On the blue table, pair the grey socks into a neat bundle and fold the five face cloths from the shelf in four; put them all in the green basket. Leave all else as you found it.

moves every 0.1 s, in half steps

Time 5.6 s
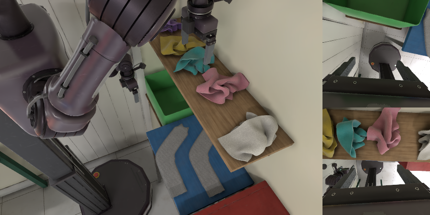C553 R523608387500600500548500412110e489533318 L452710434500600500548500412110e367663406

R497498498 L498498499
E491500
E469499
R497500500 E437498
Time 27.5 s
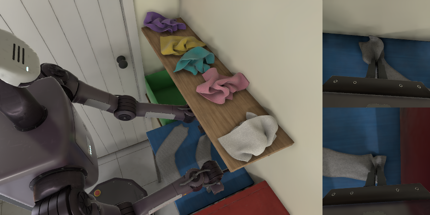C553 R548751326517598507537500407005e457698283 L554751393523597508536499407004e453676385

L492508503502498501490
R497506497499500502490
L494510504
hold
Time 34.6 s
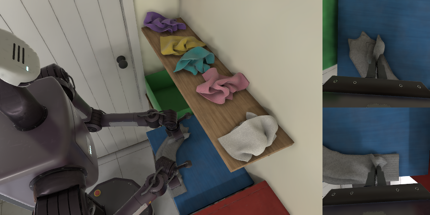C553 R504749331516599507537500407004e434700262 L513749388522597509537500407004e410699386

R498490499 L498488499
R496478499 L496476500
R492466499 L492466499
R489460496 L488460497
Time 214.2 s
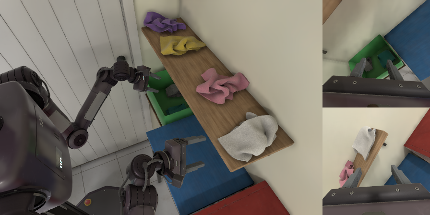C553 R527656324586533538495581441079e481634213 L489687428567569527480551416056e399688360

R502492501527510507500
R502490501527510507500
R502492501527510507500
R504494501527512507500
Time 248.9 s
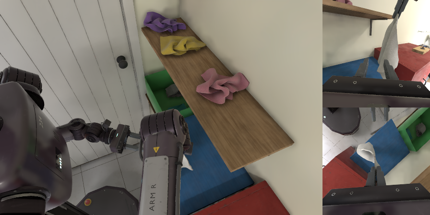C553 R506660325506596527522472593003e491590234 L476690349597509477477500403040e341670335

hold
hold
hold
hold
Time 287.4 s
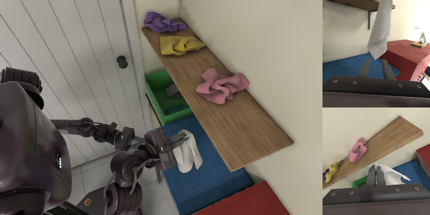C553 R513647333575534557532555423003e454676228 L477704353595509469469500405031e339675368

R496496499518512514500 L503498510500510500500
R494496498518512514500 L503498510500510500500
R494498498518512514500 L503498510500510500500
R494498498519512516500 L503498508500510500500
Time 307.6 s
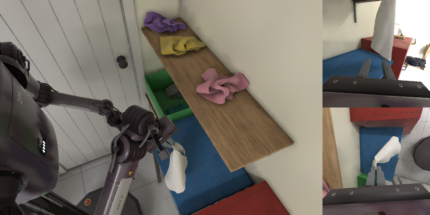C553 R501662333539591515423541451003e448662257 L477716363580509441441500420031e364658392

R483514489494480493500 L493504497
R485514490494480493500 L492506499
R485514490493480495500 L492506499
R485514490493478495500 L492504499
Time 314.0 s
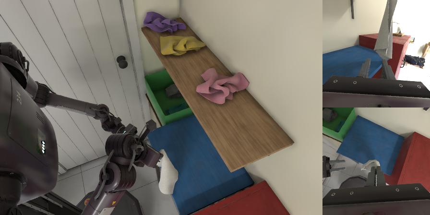C553 R491673329542587526575483436003e427665246 L470722361580509441441500420031e362658391

hold
hold
hold
hold
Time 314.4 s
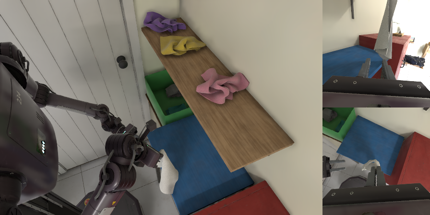C553 R491673329542587526575483435003e427665246 L470722361580509441441500420031e362658391

hold
hold
hold
hold
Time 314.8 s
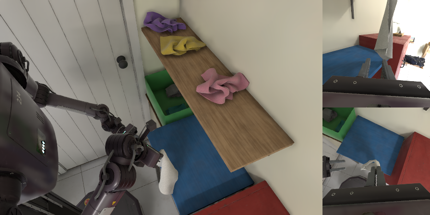C553 R491673329542587526575483435003e427665246 L470722361580509441441500420031e362658391

hold
hold
hold
hold
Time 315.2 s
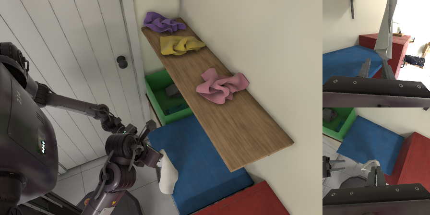C553 R491673329542587526575483435003e427665246 L470722361580509441441500420031e362658391

hold
hold
hold
hold
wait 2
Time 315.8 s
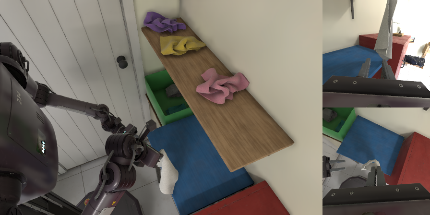C553 R491673329542587526575483435003e427665246 L470722361580509441441500420031e362658391

hold
hold
hold
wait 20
L497502490500496500500
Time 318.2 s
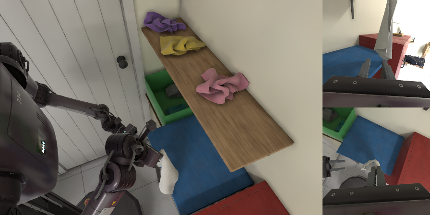C553 R491673329542587526575483435003e427665246 L470723361580509441441500419031e362658391

L496504483500490500500
L498504473500484500500
L500504468500478500500
L499506465500476500500
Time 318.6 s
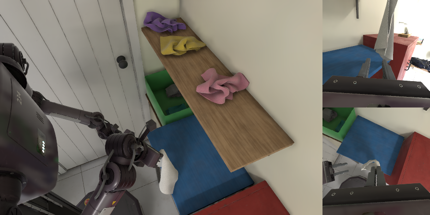C553 R491673329542587526575483435003e427665246 L469724355587509452452500412031e358659383

L502506468500476500500
L505506472500478500500
L507506473500478500500
L509504473500476500500
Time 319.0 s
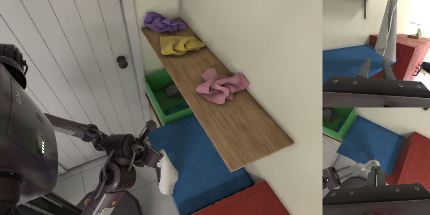C553 R491673329542587526575483435003e427665246 L471725349594509468468500405031e354660370

L509502471501476498500
L511502472501478498500
L512502475498478499500
L513500477499478497500
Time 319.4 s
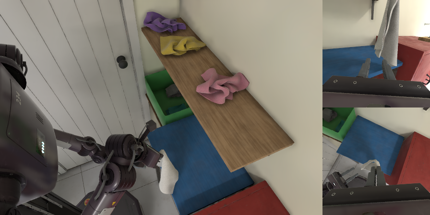C553 R491673329542587526575483435003e427665246 L474726344599507485485500401031e354660358

L510500480501482498500
L507500483500486500500
L504498489500490500500
hold
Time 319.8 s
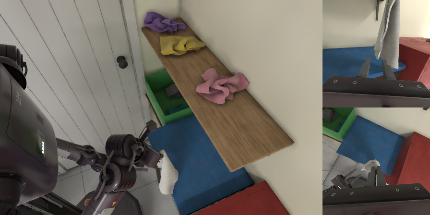C553 R491673329542587526575483435003e427665246 L476726341600507494494500400031e356660350

hold
hold
hold
hold
L499500502
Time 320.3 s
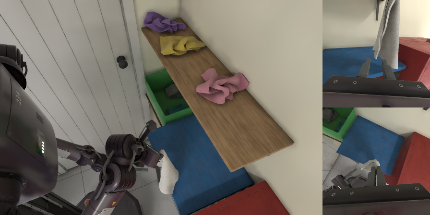C553 R491673329542587526575483435003e427665246 L476726341600507494494500400031e356660349

hold
hold
hold
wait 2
L498498499500500500495
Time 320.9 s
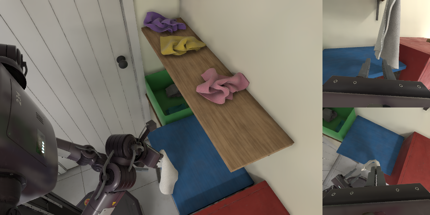C553 R491673329542587526575483435003e427665246 L476726341600507494494500400031e356660350

L503496497500498504500
L509496495501498509500
L516494493500496515500
L517496494500494522500
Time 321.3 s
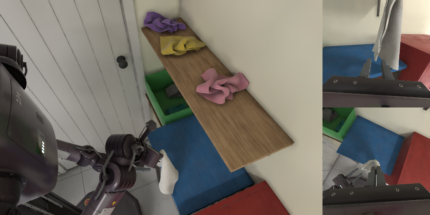C553 R491673329542587526575483435003e427665246 L479725340599516496496500400026e356659347

L519498495499494523500
L521500496500496522500
L520502497500498515500
L520502497501498509500
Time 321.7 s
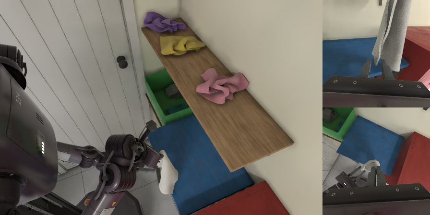C553 R491673328542587526575483435003e427665246 L483726339596529499499500400026e356658342

L522504500e517508505
L520504499e518512514
L512506503
L506504500
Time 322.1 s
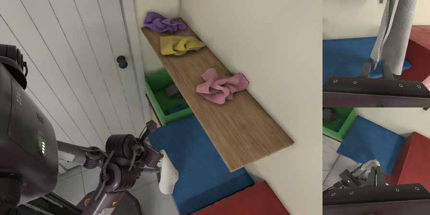C553 R491673329542587526575483435003e427665246 L487727339595530500500500400026e360659343

hold
L500500500
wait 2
L498498499500500500474
hold
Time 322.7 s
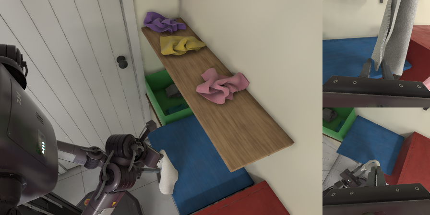C553 R491673329542587526575483435003e427665246 L488727339595530500500500400026e361660343

hold
hold
hold
hold
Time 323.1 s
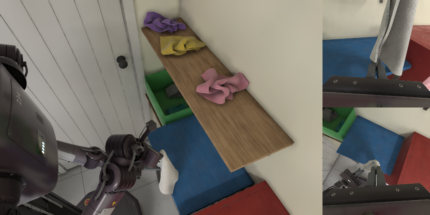C553 R491673329542587526575483435003e427665246 L488727339595530500500500400003e361660343

hold
hold
hold
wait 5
R498500499501502498500 L490498498506500502500
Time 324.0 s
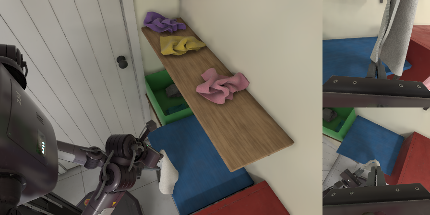C553 R491673329542587526575483435003e427665246 L488727339595530500500500400003e361660343

R498502499503504499500 L482494497512502503500
R499504497504506500500 L472492495520504504500
R497506497506508500500 L467490496524504505500
R497506497506510500500 L467488497526502506500
